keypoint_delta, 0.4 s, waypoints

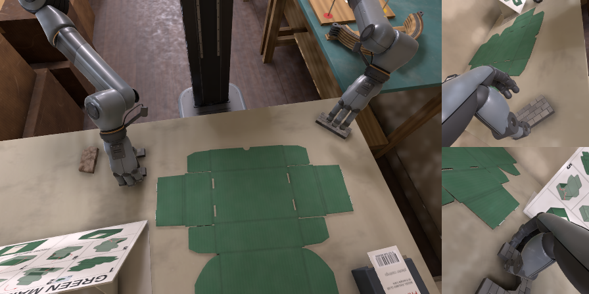R -247 703 281, 0 100 0, 23 0 -97, 21, tips 17 26 124, 25 64 125, 6 63 125, -14 63 121. L 376 650 460, 0 100 0, 66 0 76, 58, tips 17 -9 123, 27 -84 124, 6 -83 124, -16 -84 121. Base. Camera 1520, 1 89 46, 100 -1 0

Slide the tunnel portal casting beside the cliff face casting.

R481500478497500481504500516t501517495i499491498m500494498r500498499 L500500500503500503497500496t500500500i500500500m500500500r500500500 B500500500
